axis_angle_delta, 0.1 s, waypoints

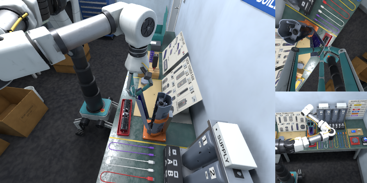R 465 -377 343, 0 0 -100, -100 -1 0, 0, tips 0 -7 194, 4 3 199, -2 4 198. Base. Camera 500 -735 754, -5 67 -74, 99 12 4

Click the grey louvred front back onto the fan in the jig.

position: 1.1 0.1 -0.6; rotation: -0.35 -0.82 -0.45 0.1; gripper: 8.3; thumb: 0.0 3.7 -1.9; index: -5.2 -3.1 -4.2; middle: 5.0 -3.2 -4.1
base: 0.0 0.0 0.0
